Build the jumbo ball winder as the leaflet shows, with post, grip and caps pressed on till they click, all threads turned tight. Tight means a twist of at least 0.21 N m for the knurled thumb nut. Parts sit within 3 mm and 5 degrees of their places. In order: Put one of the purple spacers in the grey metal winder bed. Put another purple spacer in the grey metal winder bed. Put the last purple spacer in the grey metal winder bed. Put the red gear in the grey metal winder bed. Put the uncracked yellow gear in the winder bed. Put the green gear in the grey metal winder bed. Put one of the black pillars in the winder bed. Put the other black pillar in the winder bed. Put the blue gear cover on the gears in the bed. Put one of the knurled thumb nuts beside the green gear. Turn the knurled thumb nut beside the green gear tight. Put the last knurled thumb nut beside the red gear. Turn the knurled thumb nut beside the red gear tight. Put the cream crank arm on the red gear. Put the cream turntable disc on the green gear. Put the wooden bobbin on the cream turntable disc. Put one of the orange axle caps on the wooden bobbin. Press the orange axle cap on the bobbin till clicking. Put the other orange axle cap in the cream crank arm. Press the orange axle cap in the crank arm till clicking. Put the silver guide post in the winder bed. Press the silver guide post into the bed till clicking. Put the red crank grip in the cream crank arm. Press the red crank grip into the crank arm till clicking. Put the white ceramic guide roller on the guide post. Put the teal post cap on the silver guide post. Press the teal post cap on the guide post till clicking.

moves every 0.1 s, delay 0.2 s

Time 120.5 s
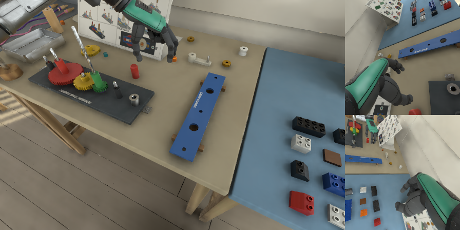C553 R612512299492600495456501590016t515525624i515569626m507544574r490541566l479539559e628522222 L487565350499600499400499498069t515495624i523411625m506411625r490460566l479461560e417534287 E500534

L540509465500517500500e516504505
L540509465500516500500e518504505
L539510466500516500500
L535509470500514500500
L528510475500512500500
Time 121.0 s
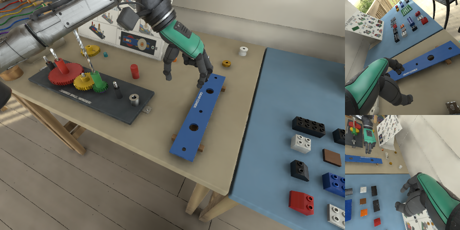C553 R612512299492600495456501590016t515525624i515569626m507544574r490541566l479539559e628522222 L508570333499600500404499526069t515495624i523411625m506411625r490460566l479461560e424537289 E500534

L519511483500508499500
L512511490500504499500
L505507495
L502502498
hold
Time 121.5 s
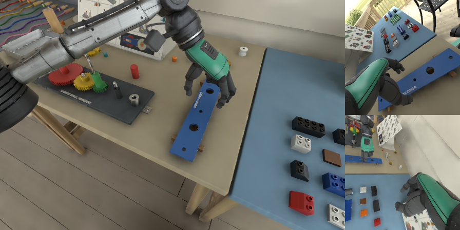C553 R612512299492600495456501590016t515525624i515569626m507544574r490541566l479539559e628522221 L519575323499600500409499541069t515495624i523411625m506411625r490460566l479461560e431541290 E500534

hold
L500501499
L499506497
L497512496499501500500
L497514497
L499512498
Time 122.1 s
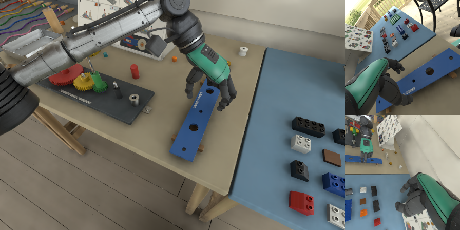C553 R612512299492600495456501590016t515525624i515569626m507544574r490541566l479539559e628522221 L519577323499600500409499541069t515495624i523411625m506411625r490460566l479461560e431542290 E500534

L500509499
L500506499
L500503500
L500501500
hold
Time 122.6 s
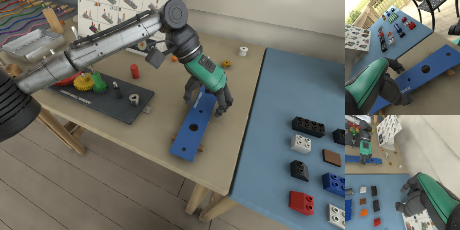C553 R612512299492600495456501590016t515525624i515569626m507544574r490541566l479539559e628522221 L518582322499600499409500541069t515495624i523411625m506411625r490460566l479461560e431545290 E500534

Lt500496500i500503500m500503500
Lt500494500i500505500m500505500
Lt500494500i500505500
Lt500495500i500505500m500505500
Lt500495500i500505500m500505500
Li500505500m500505500
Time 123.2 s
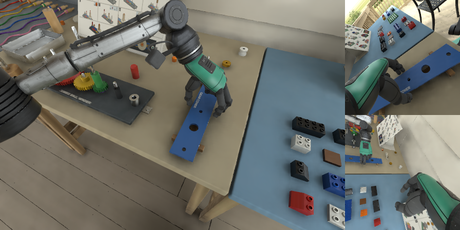C553 R612512299492600495456501590016t515525624i515569626m507544574r490541566l479539559e628522221 L518582322499600499409500541059t515490624i523416625m506416625r490460566l479461560e431545290 E500534

Lt500501500i501500500m500505500
Lt500496500i500502500m500501500r500500499
Lt501489499i500504499m500503499r500500497l500500498
Lt501483499i499507500m500505499
Lt501485499r500500497l501500497
Lt501485498i499508499m500508498r500500497
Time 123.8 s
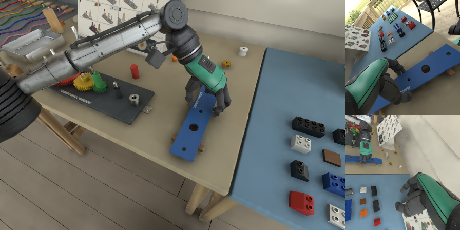C553 R612512299492600495456501590016t515525624i515569626m507544574r490541566l479539559e628522221 L518582322499600499409499541053t515488624i524420625m506420625r490460565l479461559e431545290 E500534

Lm500508499l501499498
Lr500500497l500500498
Lt500485498l500500498
Lr500499497l500500498
L500499500
L500498500r500499498l500499498
L500495500e499494501
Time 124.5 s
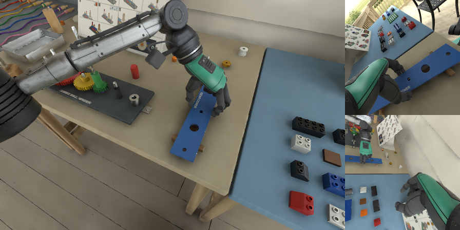C553 R612512299492600495456501590016t515525624i515569626m507544574r490541566l479539559e628522221 L518582322499600499409499541051t515486624i523420625m507420625r490460559l479460554e431545290 E500534

L500493500
L498485501501498500500t501485498r500499499l500499499
L495475501500494500500
L487466503500489500500
L476465505500485500500r499499499l500500499
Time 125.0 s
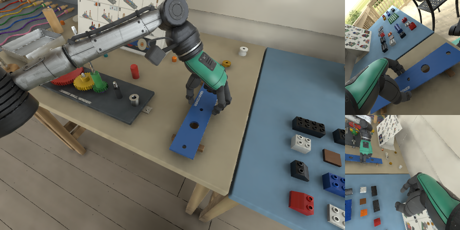C553 R612512299492600495456501590016t515525624i515569626m507544574r490541566l479539559e628522221 L518579322499600499409499541051t515486624i523420625m507420625r490459557l478459552e430542290 E500534

L467467508500482500500
L462470509500481500500e464485489
L461473510500480500500e465485487
Re500502503 L461474509500481501500e467486486
L460475509499481501500e470488485
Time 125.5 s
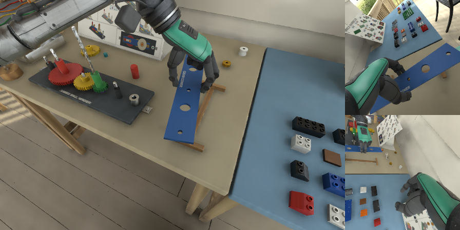C553 R612512299492600495456500590016t515525624i515569626m507544574r490541566l479539559e628522221 L506563325499600500401499516051t515486624i523420625m507420625r490458556l478459551e417536287 E500534

L460474510499481500500
L460474510500481500500
L460474510500481501500
L460475509500481501500
L460474510500481500500
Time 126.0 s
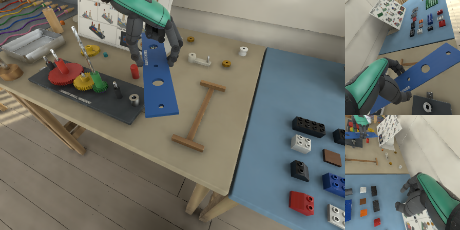C553 R612512299492600495456500590016t515525624i515569626m507544574r490541566l479539559e628522222 L486551329500600499402499482051t515486624i523420625m507420625r490458556l478459551e402530279 E500534

L460475509500481500500e482487483
Re500502502 L460474510500481501500
L460474509500481501500
L460476510500481500500
L459476511500481500500
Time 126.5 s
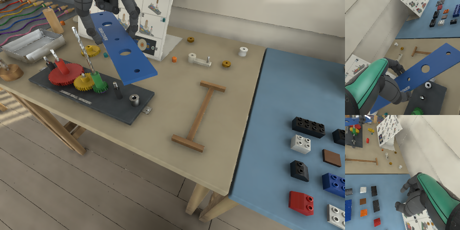C553 R612512299492600495456501590016t515525624i515569626m507544574r490541566l479539559e628522222 L468540334500600499411499453051t515486624i523420625m507420625r490458556l478459551e392525270 E500534

L458480512500481500500e491491488
L458486513500481501500e491491487
L457494516500481501500
L460502517500482501500
L464511516500483500500
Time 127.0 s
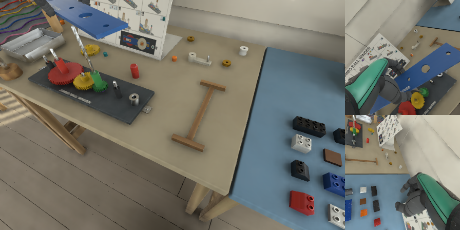C553 R612512299492600495456500590016t515525624i515569626m507544574r490541566l479539559e628523222 L445528340500600499434499425051t515486624i523420625m507420625r490458556l478459551e387520264 E500534

L473515513500487500500
L483516508500492500500
L492512503
hold
L500501500
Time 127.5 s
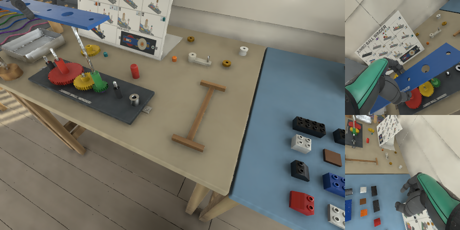C553 R612512299492600495456501590016t515525624i515569626m507544574r490541566l479539559e628522222 L429533346501600498455499411051t515486624i523420625m507420625r490458556l478459551e384522260 E500534

hold
hold
L501500501501499502500
L502501502502498503500t502485498i500507500m499508498r500499500
L502506501
